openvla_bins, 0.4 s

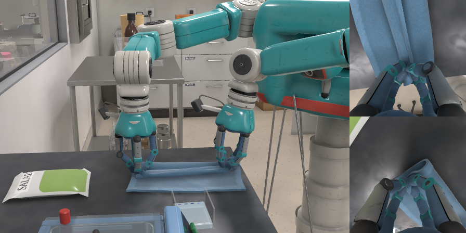R -81 107 908, 1 96 29, 98 -6 16, 5, tips 0 -7 123, 9 0 124, 0 12 123, -9 0 122. L 110 97 922, -21 95 25, -59 -33 74, 0, tips 0 3 120, 5 0 125, 0 -10 121, -10 0 121. Camera 396, -1 -96 -29

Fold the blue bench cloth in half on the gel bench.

127 114 134 128 128 128 0 128 128 128 128 128 128 128 128 128 128 128 128 127 114 133 127 128 128 0 128 128 128 128 128 128 128 128 128 128 128 128
